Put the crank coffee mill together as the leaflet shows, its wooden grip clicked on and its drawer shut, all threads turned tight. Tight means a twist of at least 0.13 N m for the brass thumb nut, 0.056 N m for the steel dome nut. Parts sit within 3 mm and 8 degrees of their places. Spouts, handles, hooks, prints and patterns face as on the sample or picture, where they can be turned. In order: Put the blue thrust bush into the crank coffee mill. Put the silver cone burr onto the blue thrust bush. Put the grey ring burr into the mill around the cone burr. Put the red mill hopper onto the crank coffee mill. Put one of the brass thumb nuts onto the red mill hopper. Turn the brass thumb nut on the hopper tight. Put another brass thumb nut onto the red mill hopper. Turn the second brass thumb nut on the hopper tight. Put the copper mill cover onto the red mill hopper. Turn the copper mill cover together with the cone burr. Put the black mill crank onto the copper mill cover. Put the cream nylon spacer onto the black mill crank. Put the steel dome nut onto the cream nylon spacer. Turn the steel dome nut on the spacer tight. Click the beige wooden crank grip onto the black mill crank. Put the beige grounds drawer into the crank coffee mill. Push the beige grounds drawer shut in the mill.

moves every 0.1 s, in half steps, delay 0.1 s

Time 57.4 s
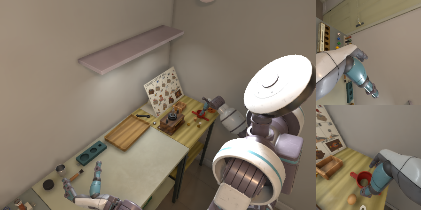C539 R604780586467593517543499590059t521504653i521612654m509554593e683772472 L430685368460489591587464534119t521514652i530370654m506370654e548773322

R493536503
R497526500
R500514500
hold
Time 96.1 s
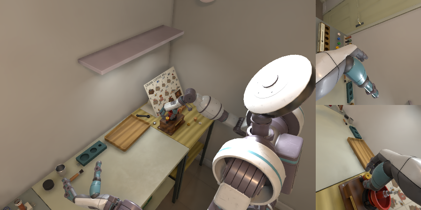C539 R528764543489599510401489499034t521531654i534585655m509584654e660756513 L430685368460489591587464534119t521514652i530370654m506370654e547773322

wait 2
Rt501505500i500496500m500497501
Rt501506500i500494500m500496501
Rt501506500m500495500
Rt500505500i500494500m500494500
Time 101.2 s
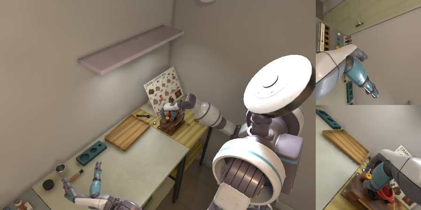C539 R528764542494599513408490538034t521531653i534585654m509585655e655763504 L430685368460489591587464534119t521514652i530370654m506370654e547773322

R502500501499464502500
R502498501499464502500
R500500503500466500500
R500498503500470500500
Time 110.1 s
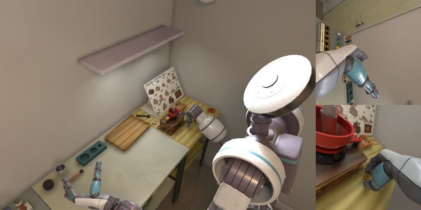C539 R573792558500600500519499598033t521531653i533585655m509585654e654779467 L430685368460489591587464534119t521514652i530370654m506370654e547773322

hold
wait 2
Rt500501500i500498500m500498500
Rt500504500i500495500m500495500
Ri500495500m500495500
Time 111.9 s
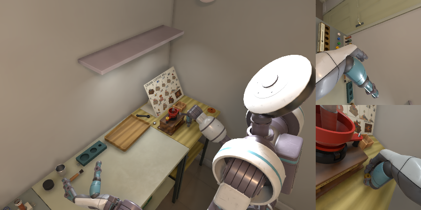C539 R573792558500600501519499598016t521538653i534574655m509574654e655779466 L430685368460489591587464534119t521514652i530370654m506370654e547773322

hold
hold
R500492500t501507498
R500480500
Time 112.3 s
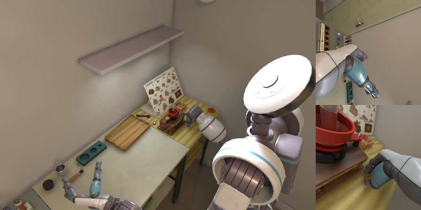C539 R573792558500600501519499598015t521538653i534573655m508574654e655779467 L430685368460489591587464534119t521514652i530370654m506370654e547773322

R497458500502494501500
R497440500504490501500e506492526
R492416504508482503500e509488539
R487404508509474504500t500507498i499495498e509486546
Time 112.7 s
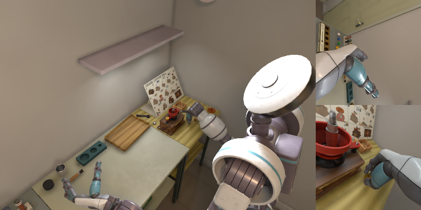C539 R572780559499600504512496599015t521539653i534573655m508574654e655778471 L430685368460489591587464534119t521514652i530370654m506370654e547773322

R477406511511468505500e510484549
R472420515511464505500t501508498m500497499
R467436518509462504500t501509498
R463448521506462502500
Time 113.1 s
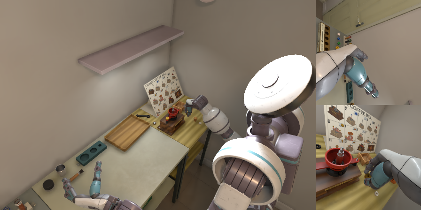C539 R568764561495599510491490599014t521539653i534573655m508574654e657775479 L430685368460489591587464534119t521514652i530370654m506370654e547773322

R461462524506462499500
R458472524502460497500
R458482524498460496500
R460490525495462494500
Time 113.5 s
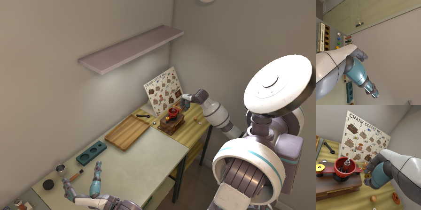C539 R559756567495599511461488591014t521539653i534573655m508574654e657769493 L430685368460489591587464534119t521514652i530370654m506370654e547773322

R464500523493464493500
R465504522490464493500
R473508518490470493500
R481510513491476496500
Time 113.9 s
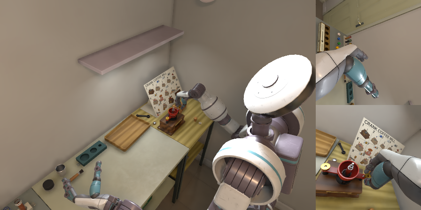C539 R552757571499600504440496580014t521539653i534573655m508574654e655764503 L430685368460489591587464534119t521514652i530370654m506370654e547773322

R487510508494484498500
R494506505496490499500
R496502502
hold
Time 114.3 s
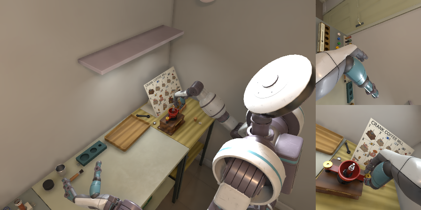C539 R550758572500600501433500574014t521539653i534573655m508574654e654762506 L430685368460489591587464534119t521514652i530370654m506370654e547773322

hold
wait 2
R500502500502500501500
R500506503500500503500
R500510503502500504500
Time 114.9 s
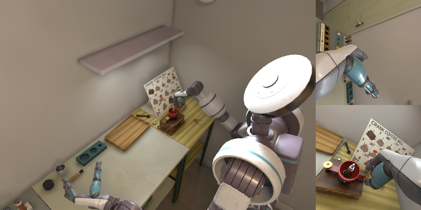C539 R550759572500600501433499574014t521539653i534573655m508574654e655762505 L430685368460489591587464534119t521514652i530370654m506370654e547773322

R500508503502500504500
R500506500500500503500
hold
hold
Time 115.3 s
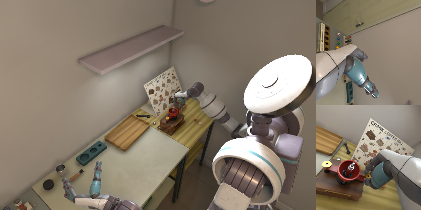C539 R550760572497600502433497574014t521539653i534573655m508574654e655763504 L430685368460489591587464534119t521514652i530370654m506370654e547773322

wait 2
R500504500
R500508500
R500512500
R500512500i498494498
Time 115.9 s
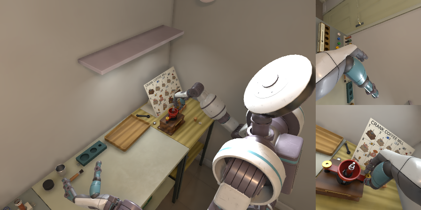C539 R550761572497600502433497574014t521539653i534573655m508574654e656763503 L430685368460489591587464534119t521514652i530370654m506370654e547773322

R500512500
R499510502
R500500500
hold
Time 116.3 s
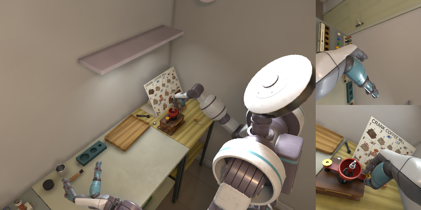C539 R550763572497600502433497574014t521539653i533573655m508573654e656764503 L430684368460489591587464534119t521514652i530370654m506370654e548773322

R499500502
hold
hold
hold
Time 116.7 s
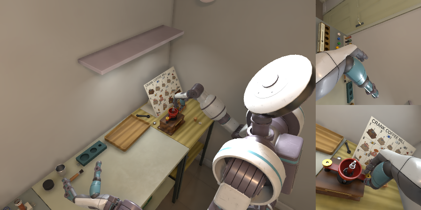C539 R550763572497600502433497574016t521538653i534573655m508574654e656764503 L430685368460489591587464534119t521514652i530370654m506370654e547773322

Rt500508498i499495499
Rt500503499i500498499m500499499
Rt500499500i500501500m500501500
hold
Ri500501500m500501500
Rt500499500i500501500m500501500
Rt500498500i500502500m500503500
Rt500494500i500507500m500507500
Rt501492500i500510500m500509500
Rt501495500
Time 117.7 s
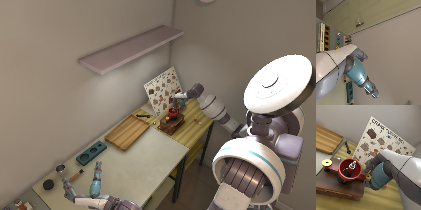C539 R550763572497600502433497574029t521532653i534580655m508581654e656764503 L430685368460489591587464534119t521514652i530370654m506370654e547773322

Rt501499500
Ri500501500
Rm501501500
R493502507500500497500t500501500
R484502518497500493500
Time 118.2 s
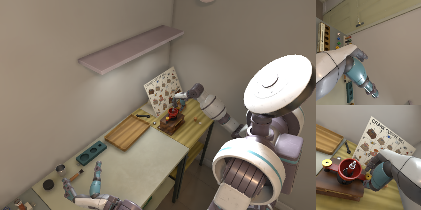C539 R549763573498600501433498574034t521531653i534585655m509585654e656764503 L430685368460489591587464534119t521514652i530370654m506370654e547773322

R475502514
R472502502
R469502495t500507499
R470500501t501509499
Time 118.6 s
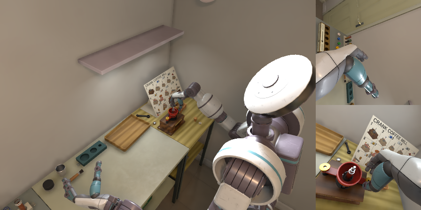C539 R545763573501600500433500574040t521524654i534585655m509585654e650762506 L430685368460489591587464534119t521514652i530370654m506370654e548773322

R476500513t500511499
R487500522500498500500t500510499
R500502527t498508499
R512500531
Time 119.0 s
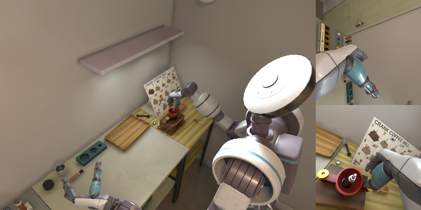C539 R541763577501600500433500574029t525535653i534585655m509585654e647761508 L430685368460489591587464534119t521514652i530370654m506370654e547773322

R525500527t495501499
R531502522t494497500
R534502511t494493500
R530502499t496490501
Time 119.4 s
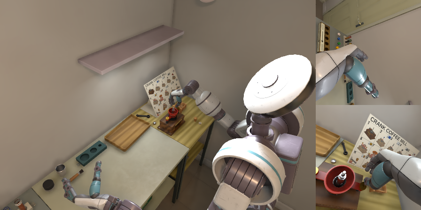C539 R546763581501600500433500574025t521540652i534585655m509585654e650760509 L430685368460489591587464534119t521514652i530370654m506370654e548773322

R522500486t498490501
R512500479t500492501
R500498476t501495501
R488502472t502497501
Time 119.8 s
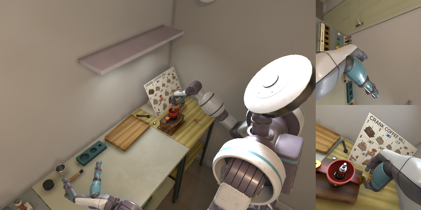C539 R549763578500600500433500574035t517530653i534585655m509585654e654761507 L430684368460489591587464534119t521514652i530370654m506370654e547773322

R478502472t504498501
R472502478t506501501
R468500487t507505500
R468500500t506508500
